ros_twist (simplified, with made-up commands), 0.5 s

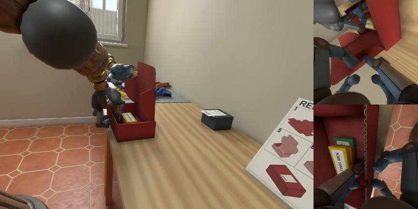R 584 78 21, 34 5 -94, -75 61 -25, 14, tips 0 1 179, 35 0 132, 0 34 132, -34 0 132. L 659 229 155, 37 -85 -37, -32 26 -91, 15, tips 0 1 179, 34 0 132, 0 -34 132, -34 0 132. Base. Camera 522 -680 380, 30 90 -31, 96 -28 10

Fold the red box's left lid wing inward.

right_twist: {linear: {x: 0.000, y: 0.000, z: 0.000}, angular: {x: 0.00, y: 0.00, z: 0.00}}
right_gripper: {position: 0.019}
right_thumb: {thumb_x: 0.000, thumb_y: -0.001, thumb_z: 0.000}
right_index: {index_x: 0.000, index_y: 0.000, index_z: 0.000}
right_middle: {middle_x: 0.000, middle_y: 0.000, middle_z: 0.000}
right_ring: {ring_x: 0.000, ring_y: 0.000, ring_z: 0.000}
left_twist: {linear: {x: 0.055, y: -0.088, z: 0.026}, angular: {x: -0.21, y: -0.11, z: 0.63}}
left_gripper: {position: 0.014}
left_thumb: {thumb_x: 0.000, thumb_y: 0.000, thumb_z: 0.000}
left_index: {index_x: 0.000, index_y: 0.000, index_z: 0.000}
left_middle: {middle_x: 0.000, middle_y: 0.000, middle_z: 0.000}
left_ring: {ring_x: 0.000, ring_y: 0.000, ring_z: 0.000}
cmd_vel: {linear: {x: 0.000, y: 0.000}, angular: {z: 0.000}}
